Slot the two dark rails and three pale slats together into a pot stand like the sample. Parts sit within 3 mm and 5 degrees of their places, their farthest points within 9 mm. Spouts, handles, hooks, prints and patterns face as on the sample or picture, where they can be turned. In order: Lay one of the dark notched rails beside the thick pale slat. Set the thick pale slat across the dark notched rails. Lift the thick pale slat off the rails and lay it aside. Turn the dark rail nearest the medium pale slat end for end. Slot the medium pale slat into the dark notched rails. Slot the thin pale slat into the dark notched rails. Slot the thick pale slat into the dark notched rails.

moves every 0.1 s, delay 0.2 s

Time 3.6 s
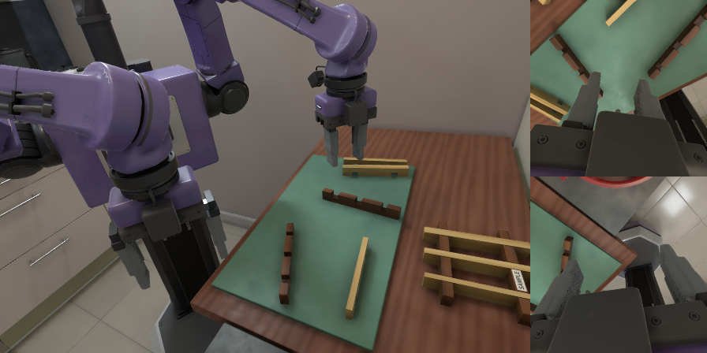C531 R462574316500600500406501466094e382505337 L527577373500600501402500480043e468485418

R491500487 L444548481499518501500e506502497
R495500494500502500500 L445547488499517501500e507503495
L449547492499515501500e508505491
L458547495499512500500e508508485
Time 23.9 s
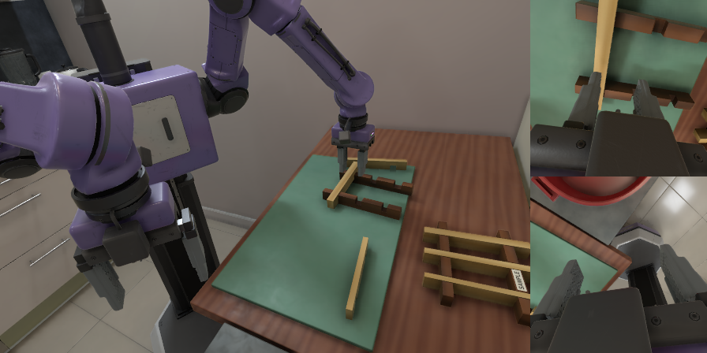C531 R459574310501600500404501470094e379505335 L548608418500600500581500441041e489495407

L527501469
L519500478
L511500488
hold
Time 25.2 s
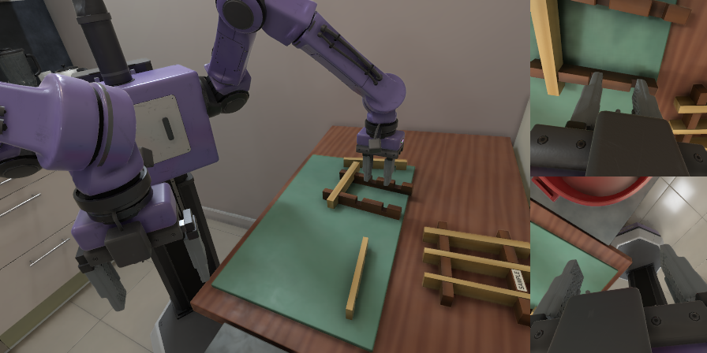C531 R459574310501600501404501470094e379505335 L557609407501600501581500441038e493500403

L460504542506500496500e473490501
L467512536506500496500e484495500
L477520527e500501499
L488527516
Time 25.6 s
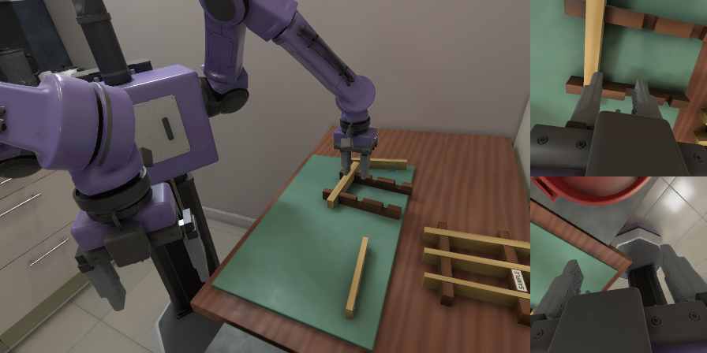C531 R459574310501600501404501470094e379505335 L544610421506600507580499441038e484495404

L496530509
L500528505
L501523503
L501514502
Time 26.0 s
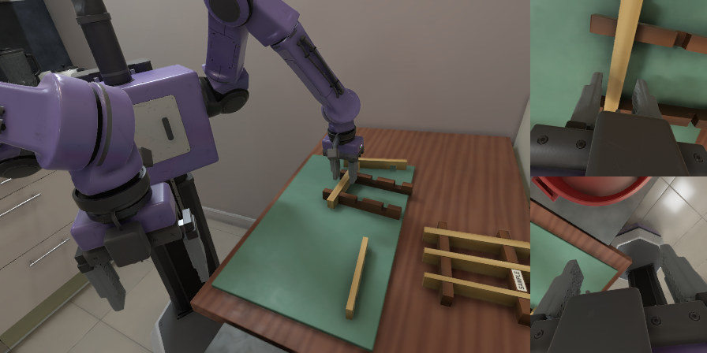C531 R459574310501600500404501470094e379505335 L541618425507599509580500441038e488496404

L500507501
hold
L500501500500500500462
L500500500
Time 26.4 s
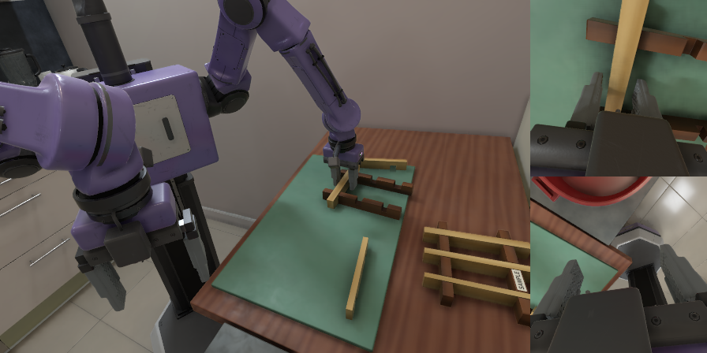C531 R459574310501600500404501470094e379505335 L542623426507599509580500441038e494498405

hold
hold
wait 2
L500496500497500502500
L499492499494500504500
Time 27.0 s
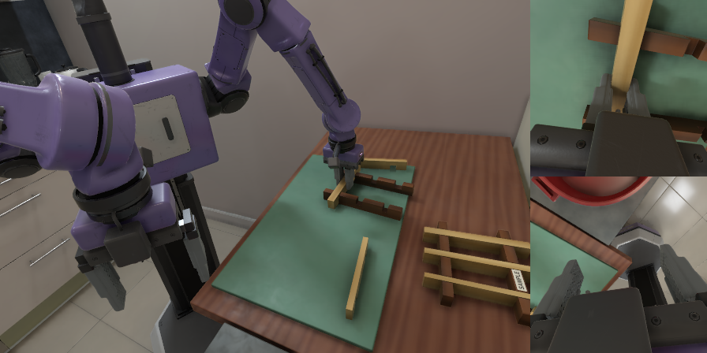C531 R459574310501600500404501470094e379505335 L542623426507599509580500441018e494498405

L499484499492500505500
L499478500493500505500
L499475500495500504500
L499476500
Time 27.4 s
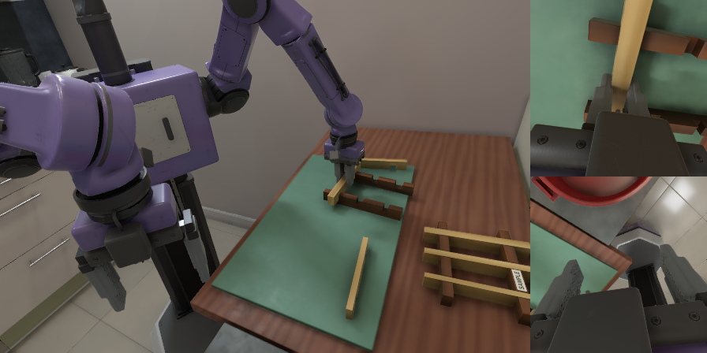C531 R459574310501600500404501470094e379505335 L541619426502600502580500441018e495495410

L500483500
L500491500
hold
hold
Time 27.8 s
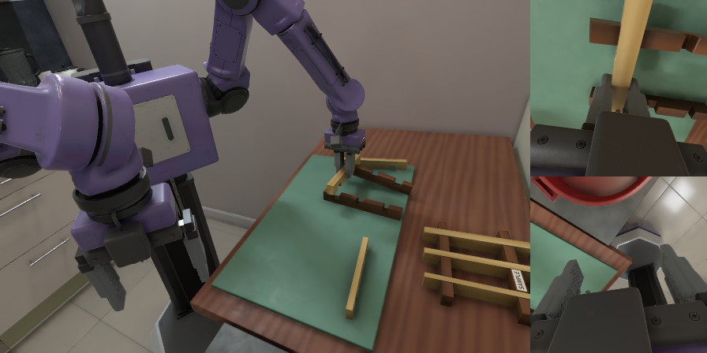C531 R459574310501600501404501470094e379505335 L541613426500600500580500441018e491492411

hold
hold
L500503500502500502500
L500508500504500506500
L501513499508500511500
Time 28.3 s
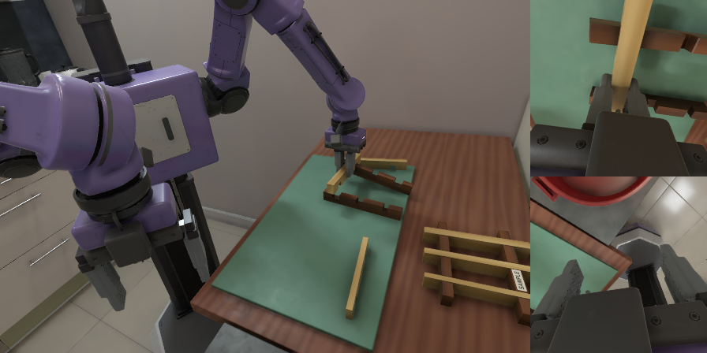C531 R459574310501600500404501470094e379505335 L541613426500600500580501441018e491493411

L501516499511500515500
L501513499513500518500
L501509499514500519500
L501504499514500520500
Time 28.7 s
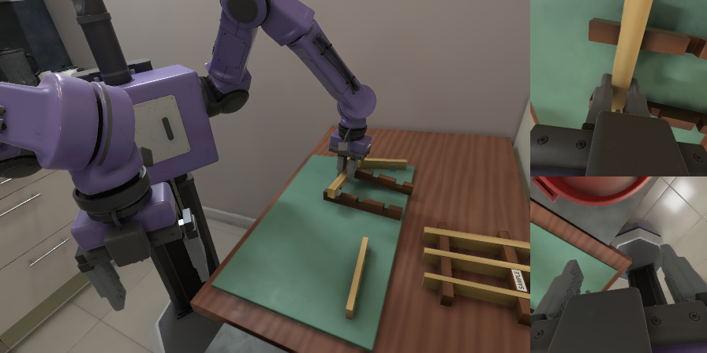C531 R459574310501600500404501470094e379505335 L542617425485598511579518442018e496501404

L501502500514500520500
L501501500514500520500
L501500500514501519500
L501496500511501515500
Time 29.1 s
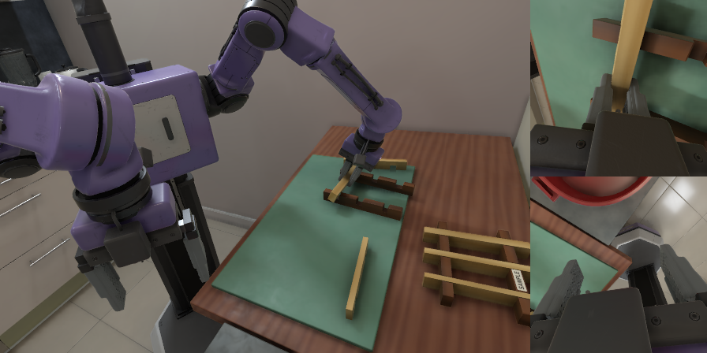C531 R459574310501600500404501470094e379505335 L542619425464590526572544447018e503510399

L501491500508500510500e508514496
L500487500504500505500
L499485500
L499489500
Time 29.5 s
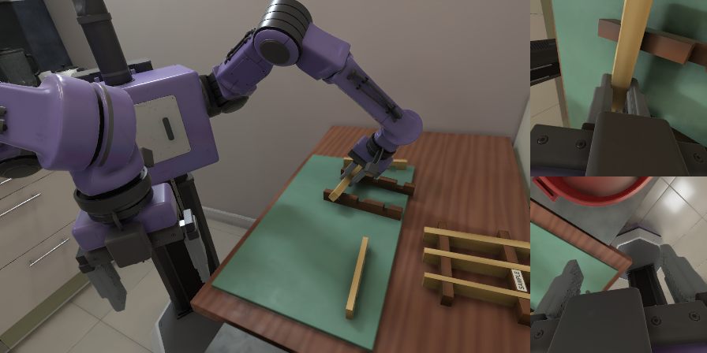C531 R459574310501600500404501470094e379505335 L542617425452580535565560453018e507516398

hold
hold
hold
L500500500502500503500
